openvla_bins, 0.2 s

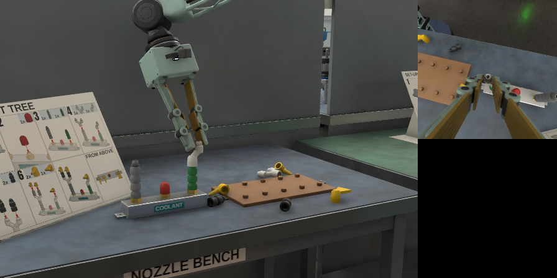R -36 1 1435, 33 93 -17, -81 18 -55, 25. Base. Camera 1263, 1 -98 -21

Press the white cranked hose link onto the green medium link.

128 128 128 128 128 128 45 128 128 128
